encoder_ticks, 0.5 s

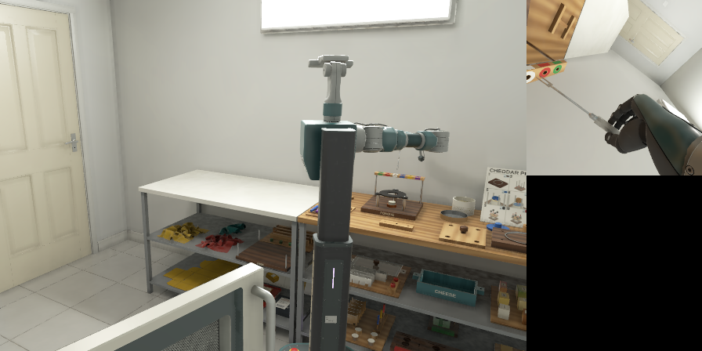R joints 77 74 -83 63 -1 35 -3, 690 -521 1188, 97 -23 -9, 23 97 -4, 11, tips 15 33 125, 21 59 126, 4 59 125, -13 57 122, -27 55 110. Torso joints 787. Base. Camera -1559 289 1523, 97 -1 -23, -1 -100 1
2928,2893,1099,2761,2039,2449,2017,11,15,33,125,21,59,126,4,59,125,-13,57,122,-27,55,110,787,0,0,2048

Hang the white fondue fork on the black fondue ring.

2863,2847,1150,2689,2124,2438,1958,0,14,41,123,21,54,124,4,58,124,-13,56,122,-27,55,110,787,0,0,2048
